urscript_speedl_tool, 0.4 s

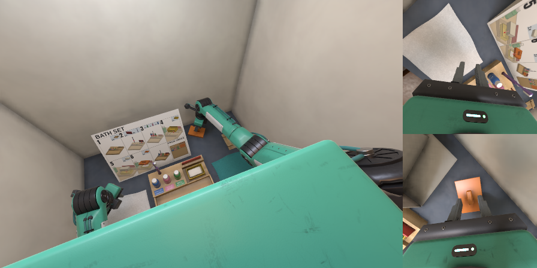R -27 827 589, -20 98 4, 24 1 97, 38. L -354 730 139, -7 98 19, 39 -15 91, 26. Base. Head -21 57. Camera 888, 0 84 54, 100 0 0

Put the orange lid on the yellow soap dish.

speedl(in_tool([-0.014, 0.001, 0.064, 0.00, 0.00, 0.00]), a=5) # right
rq_move(167) # right
speedl(in_tool([0.000, 0.000, 0.000, 0.00, 0.00, 0.00]), a=5) # left
rq_move(195) # left
set_base([0.000, 0.000, 0.000])
set_head([0.00, 0.00])
